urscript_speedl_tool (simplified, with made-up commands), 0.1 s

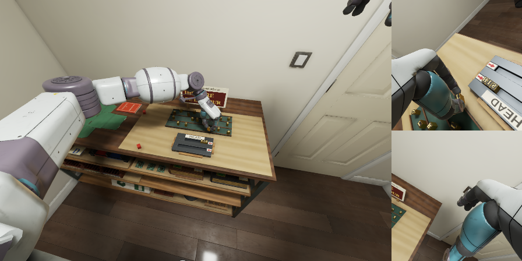R 395 42 405, 0 100 0, 20 0 98, 119, tips 21 -14 152, 30 130 154, 6 130 155. L 77 543 530, 1 100 1, -85 0 52, 3, tips 21 -41 153, 24 -73 155, 9 -56 79. Base. Head 12 47. Camera 626, 0 74 68, 100 0 0

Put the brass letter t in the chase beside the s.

right: speedl(in_tool([0.000, 0.000, 0.000, 0.00, 0.00, 0.00]), a=5)
right: rq_move(0)
right: set_thumb([0.000, 0.000, 0.000])
right: set_index([0.000, 0.000, 0.000])
right: set_middle([0.000, 0.000, 0.000])
left: speedl(in_tool([0.104, 0.007, -0.001, 0.07, 0.03, 1.48]), a=5)
left: rq_move(255)
left: set_thumb([0.000, 0.000, 0.000])
left: set_index([0.000, 0.000, 0.000])
left: set_middle([0.000, 0.000, 0.000])
set_base([0.000, 0.000, 0.00])
set_head([0.00, 0.00])
